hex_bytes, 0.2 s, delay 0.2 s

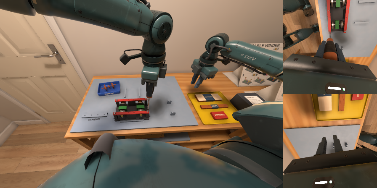R 297 342 397, 1 100 0, 23 -1 -97, 23. L 34 264 267, 0 100 0, 21 0 98, 29. Base. Head -18 47. Camera 499, 0 73 68, 100 0 0

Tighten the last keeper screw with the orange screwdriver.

800800800800800800CA78037F485F800800800FFF800800800800800
